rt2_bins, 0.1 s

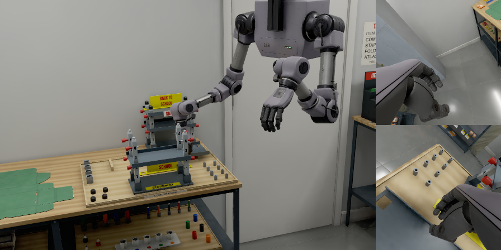R 329 -384 917, -10 -33 -94, 29 89 -34, 20, tips 15 29 125, 22 65 125, 5 65 126, -11 40 66, -27 37 60. L 480 310 1250, 0 0 -100, -100 0 0, 38, tips 15 -21 124, 23 -73 125, 5 -73 125, -13 -74 122, -34 -74 109. Base. Camera 1625 1264 1738, -59 -74 -31, -77 63 -4

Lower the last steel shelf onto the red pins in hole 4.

0 128 126 123 128 128 128 201 128 128 128 128 128 128 128 128 128 128 128 128 128 128 128 128 128 128 128 128 128 155 128 128 128 128 128 128 128 128 128 128 128 128 128 128 128 128 128 128
